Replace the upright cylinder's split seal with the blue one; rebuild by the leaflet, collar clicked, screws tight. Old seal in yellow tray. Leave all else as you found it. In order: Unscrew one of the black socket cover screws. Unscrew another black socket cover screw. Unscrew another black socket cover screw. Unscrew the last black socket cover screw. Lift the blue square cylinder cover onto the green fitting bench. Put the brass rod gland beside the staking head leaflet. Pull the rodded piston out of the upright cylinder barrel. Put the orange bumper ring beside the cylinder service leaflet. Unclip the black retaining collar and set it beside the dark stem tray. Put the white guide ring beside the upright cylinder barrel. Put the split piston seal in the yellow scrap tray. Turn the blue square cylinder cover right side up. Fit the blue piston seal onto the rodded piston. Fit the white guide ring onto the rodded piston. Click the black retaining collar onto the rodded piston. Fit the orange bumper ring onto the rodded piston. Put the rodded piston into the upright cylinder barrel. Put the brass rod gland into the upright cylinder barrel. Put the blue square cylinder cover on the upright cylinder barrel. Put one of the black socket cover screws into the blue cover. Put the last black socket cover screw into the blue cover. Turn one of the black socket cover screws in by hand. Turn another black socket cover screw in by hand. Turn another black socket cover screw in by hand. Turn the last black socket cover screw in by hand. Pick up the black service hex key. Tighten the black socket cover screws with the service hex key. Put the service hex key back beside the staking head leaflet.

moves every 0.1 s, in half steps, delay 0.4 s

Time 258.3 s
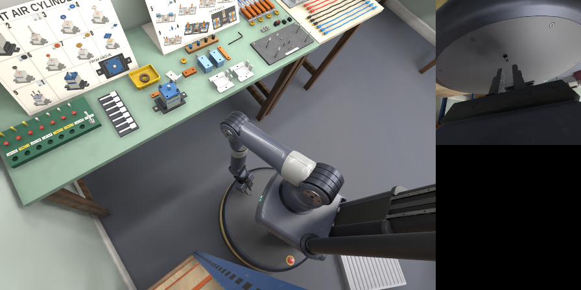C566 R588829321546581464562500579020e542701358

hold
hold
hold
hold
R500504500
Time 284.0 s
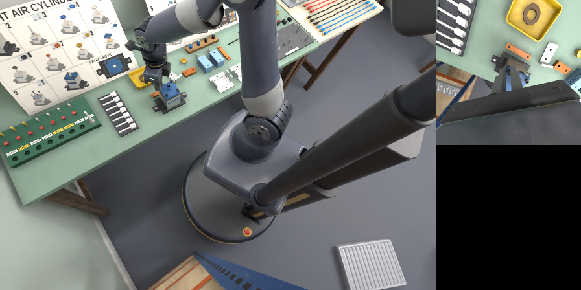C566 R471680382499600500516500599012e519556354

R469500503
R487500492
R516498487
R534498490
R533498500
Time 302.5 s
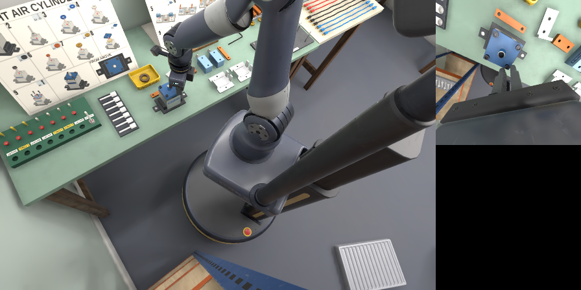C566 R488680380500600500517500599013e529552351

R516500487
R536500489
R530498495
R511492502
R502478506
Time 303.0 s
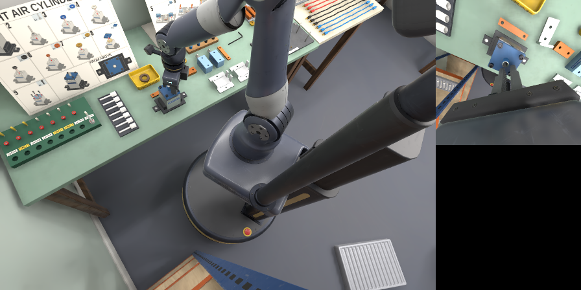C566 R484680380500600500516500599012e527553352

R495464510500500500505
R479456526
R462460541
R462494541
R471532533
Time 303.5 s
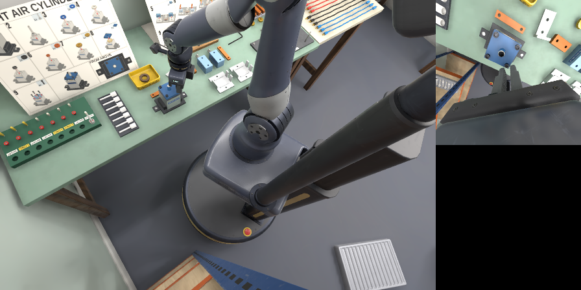C566 R487675380500600500517500599016e531551349

R484546520
R497542507
R502524499
hold
hold
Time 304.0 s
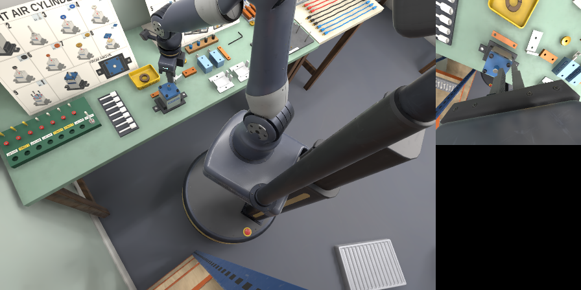C566 R479676389500600500517500599017e524555355

hold
R493500507498500501495
R483500511
R486500500
R495500492
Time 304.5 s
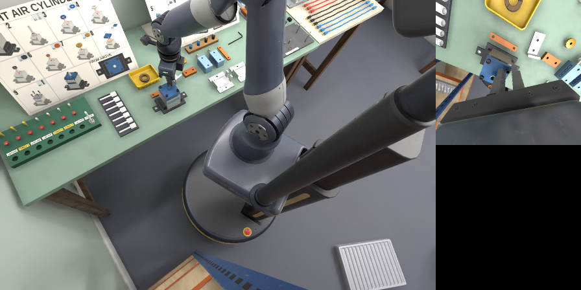C566 R479680389500600500517500599017e522556357

R517500486
R537500490
R533498500
R515498512
R486500516
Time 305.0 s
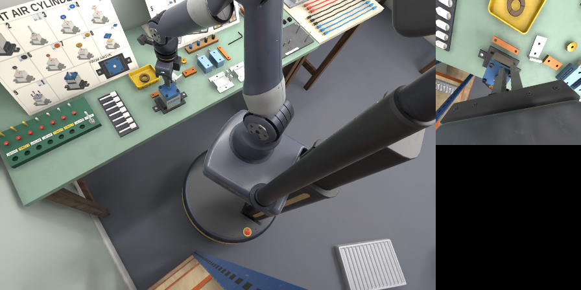C566 R477680389499600500517500599013e522556357

R465500513
R467500505
R487498492
R517498486
R537498490
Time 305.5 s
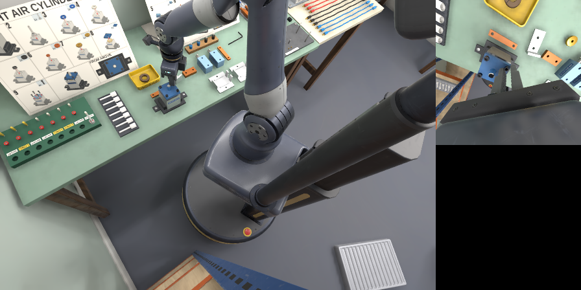C566 R478680389500600499516501599013e522556358

R533500500
R515500512
R484500515
R465498513
R469498503
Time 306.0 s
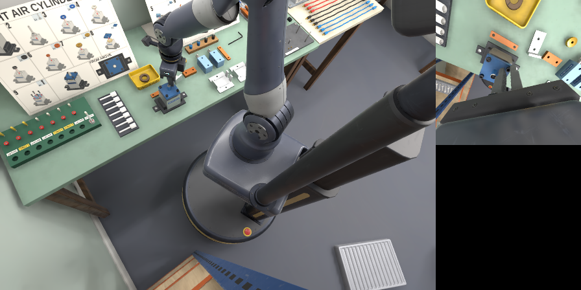C566 R481680388499600500517500599012e524555356

R487498492
R516500487
R537500490
R533498500
R515498512
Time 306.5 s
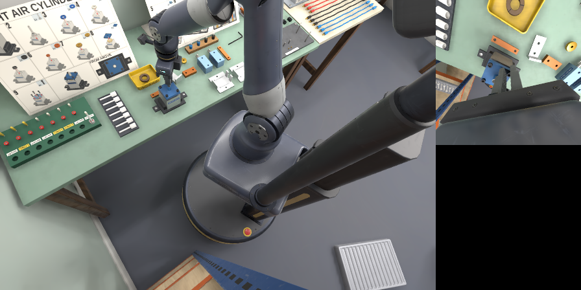C566 R476680389500600499517501599012e521556357

R484500515
R465500513
R467500505
R487498492
R516498487
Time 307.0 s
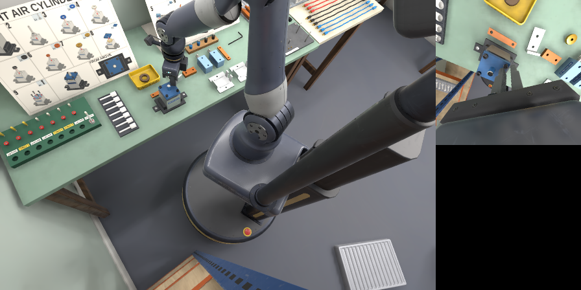C566 R481680389500600498516502599013e523555357

R534500490
R532500501
R515498512
R485498514
R465498513
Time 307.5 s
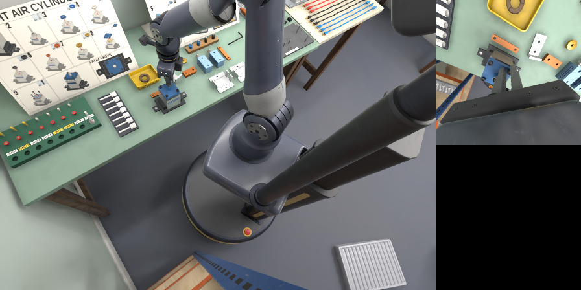C566 R480680388499600500516500599012e523555356

R469498503
R488498493
R517500486
R536500489
R533500500
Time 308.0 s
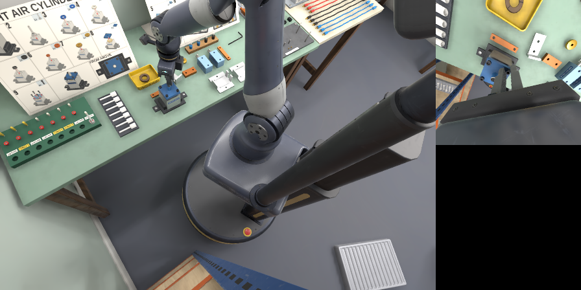C566 R477680389500600499516501599012e521556358

R515500512
R485498514
R465498513
R469498503
R487500492
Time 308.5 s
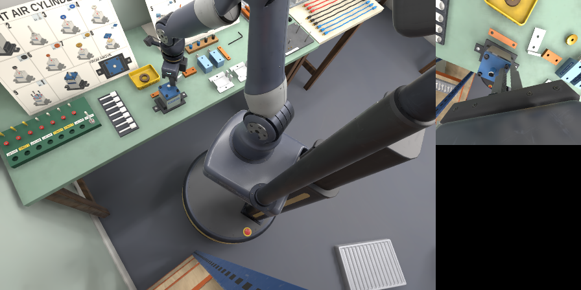C566 R482680389499600499516501599013e524555357

R516500487
R536500489
R533500500
R515500512
R484498515
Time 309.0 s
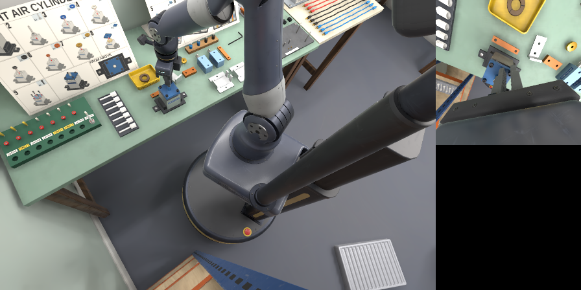C566 R478680389499600500517500599012e522556357

R465498513
R469498503
R488498493
R516500487
R536500489
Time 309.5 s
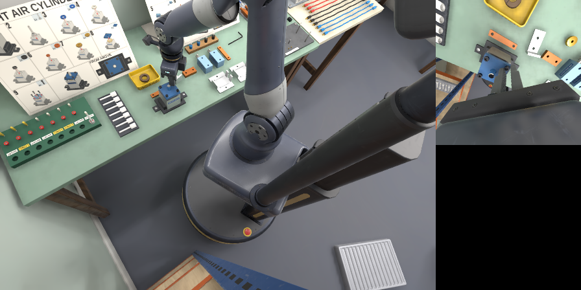C566 R478680389500600499516501599013e522556358

R533500500
R517498511
R486498516
R465498513
R467498505
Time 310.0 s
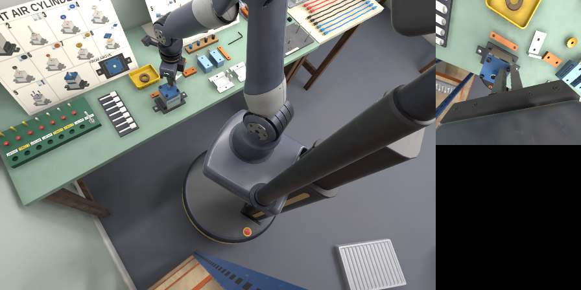C566 R481680388499600500517500599012e524555356

R483498492
R513500487
R534500490
R532498494
R514496503
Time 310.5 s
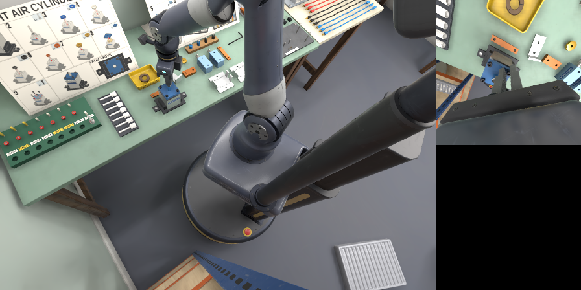C566 R477680389500600499517501599012e521556357

R503496505
hold
hold
R502486503
R508474509500498500508
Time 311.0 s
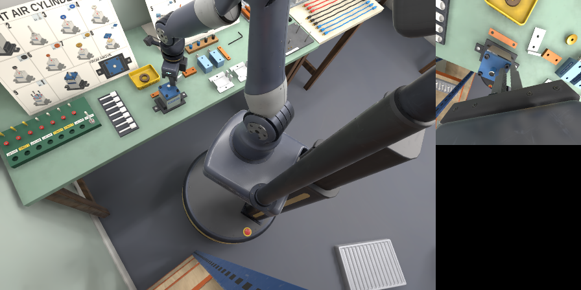C566 R481679389499600499517501599012e524555356

R526476529500492500500
R544490550500486500500
R558496572502480499500
R568498582502476499500
R573500586500476500500
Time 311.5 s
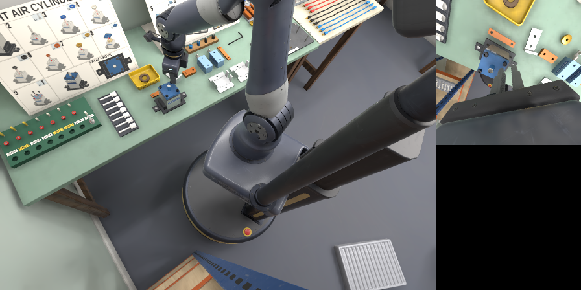C566 R484675391499600499514501599020e527554356

R573500586500476500500
R573500586502474499500
R573500586503474498500
R573500586502476499500
R573500586502476499500
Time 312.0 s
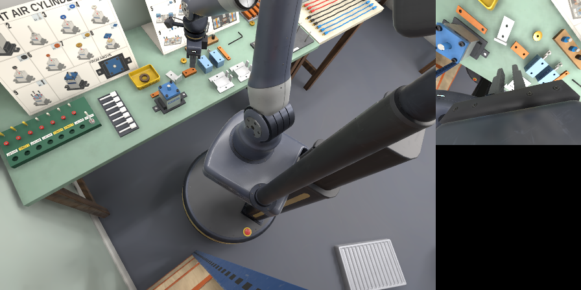C566 R501675413499600499493501600020e533555364

R572500585501476497500
R572500585501476497500
R573500586502476499500
R572500585502476499500
R572500585502476499500
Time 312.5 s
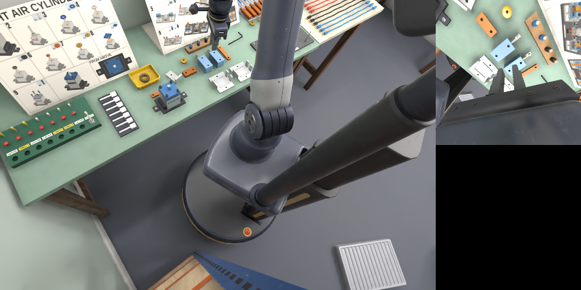C566 R520675436500600499470501595020e539559377

R572502585502476499500
R569518581502476499500
R563540576502478499500
R554564565500482500500
R543578551500486500500
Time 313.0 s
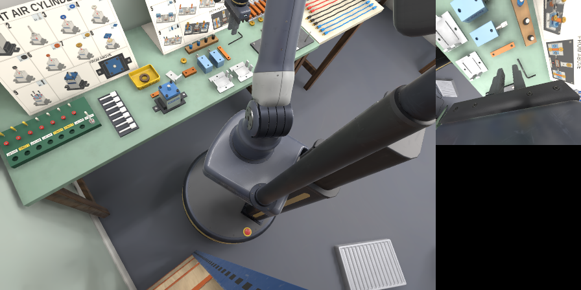C566 R540675460500600499449500586020e546567391

R524566530502492499500
R508544512503496501500
R501524502
R501512497502500499500
R499504498
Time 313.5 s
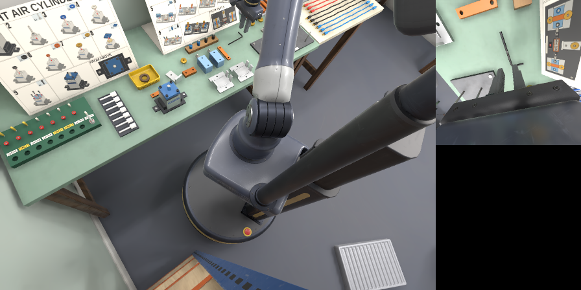C566 R553691475500600499437501577020e552583407

hold
hold
hold
hold
hold
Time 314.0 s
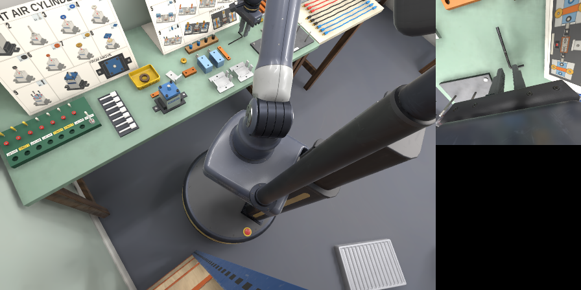C566 R553695476500600500436500577020e552585408

hold
R500498496
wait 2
R499498498
hold
R499500498
R492510498500502500500
R486522497
R491526497500502500500
R496522498
R499514498
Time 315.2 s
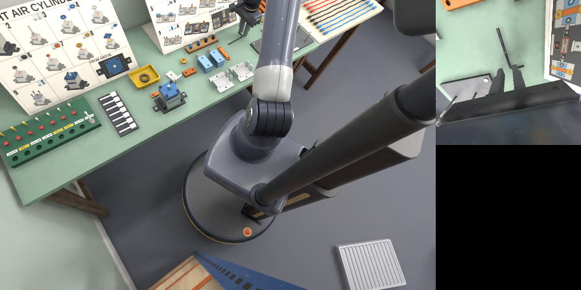C566 R553695475500600500436500577020e552585408

R499508498
hold
hold
R502498499500500500480
hold
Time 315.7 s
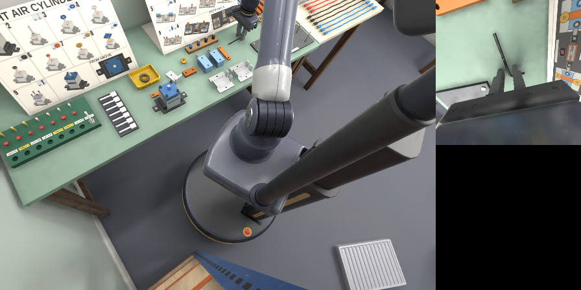C566 R551701475500600500437500578020e551587410

hold
hold
hold
hold
R499482498
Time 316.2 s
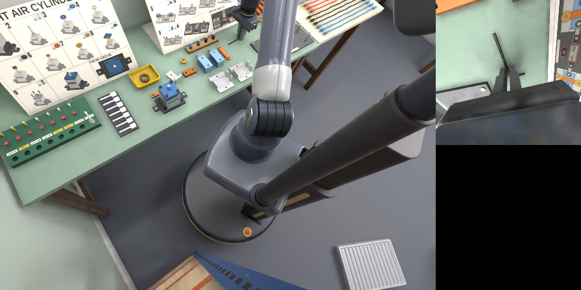C566 R551701475500600500437500578006e551588410

R498460497
R496430493
R492408488
R480402473
R466410455
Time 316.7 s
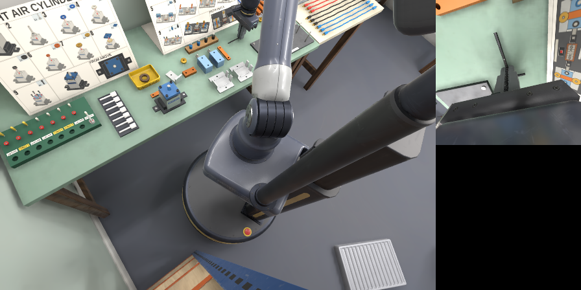C566 R551697475500600500437500578005e551585409

R455424441498502501500
R448440431
R442462421
R436482415500502500500
R434496417
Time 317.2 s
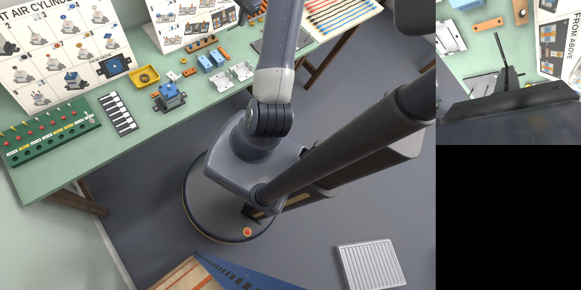C566 R544674466500600500438500578005e548570394

R434500417
R433500415498502501500
R433498415
R436498415
R436500415499502503500
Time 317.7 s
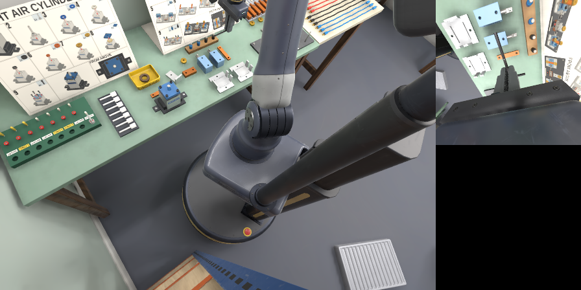C566 R527669444500600500439500579005e542559378

R433500415
R434500417500502500500
R436498415
R433498415498502501500
R433500415
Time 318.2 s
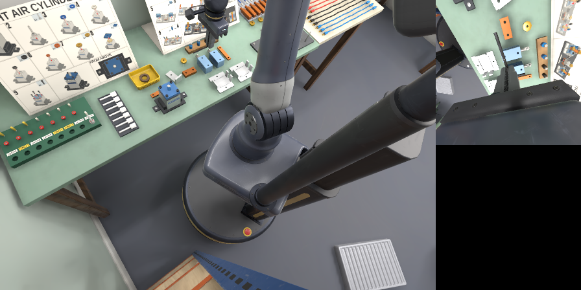C566 R509669421500600500440500580005e537554364

R435500418
R441500424498502501500
R450504434
R467524460
R484542482
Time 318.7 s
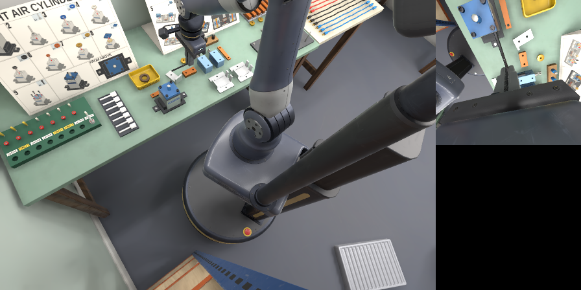C566 R491669399500600500441500581005e533552354

R495544496
R500536500
R501522502
R501512502501500502511
hold
